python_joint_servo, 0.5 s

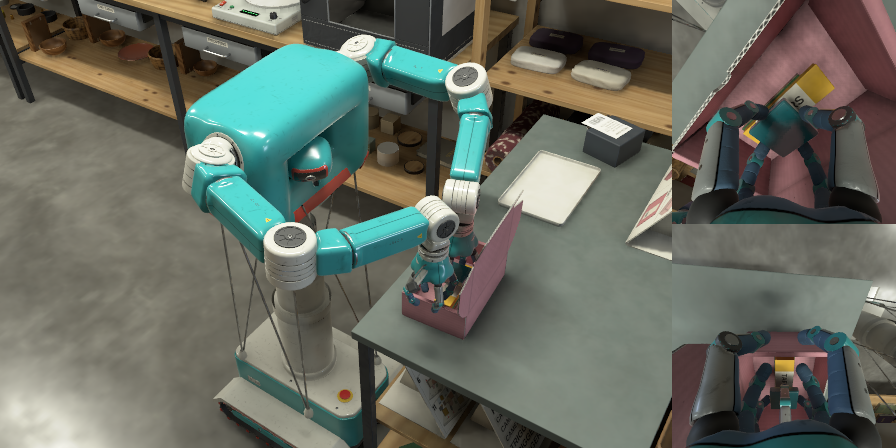R joints 83 40 -75 88 89 -87 -76, 495 -133 117, -1 -2 -100, -77 64 0, 44, tips 0 -29 123, 29 0 123, 0 29 123, -29 0 123. L joints 97 19 -95 73 102 -71 -16, 482 5 75, 0 1 -100, -7 100 1, 49, tips 0 30 122, 31 0 123, 0 -32 123, -32 0 123. Torso joints 423. Base. Camera 1001 -1045 1206, -48 59 -65, 80 59 -6
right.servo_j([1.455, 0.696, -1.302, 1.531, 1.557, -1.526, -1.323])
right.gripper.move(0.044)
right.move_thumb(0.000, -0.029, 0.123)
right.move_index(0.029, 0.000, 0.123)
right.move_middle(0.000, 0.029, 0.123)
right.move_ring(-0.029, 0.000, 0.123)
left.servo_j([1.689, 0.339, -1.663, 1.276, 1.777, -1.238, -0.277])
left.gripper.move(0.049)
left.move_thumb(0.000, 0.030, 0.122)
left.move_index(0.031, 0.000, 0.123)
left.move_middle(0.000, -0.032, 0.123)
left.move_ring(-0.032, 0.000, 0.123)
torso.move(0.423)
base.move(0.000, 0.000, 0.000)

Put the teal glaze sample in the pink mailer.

right.servo_j([1.455, 0.696, -1.302, 1.532, 1.557, -1.526, -1.323])
right.gripper.move(0.045)
right.move_ring(-0.030, 0.000, 0.123)
left.servo_j([1.652, 0.318, -1.678, 1.257, 1.746, -1.211, -0.277])
left.gripper.move(0.034)
left.move_thumb(0.000, 0.012, 0.115)
left.move_index(0.005, 0.000, 0.111)
left.move_middle(0.000, -0.004, 0.111)
left.move_ring(-0.005, 0.000, 0.111)
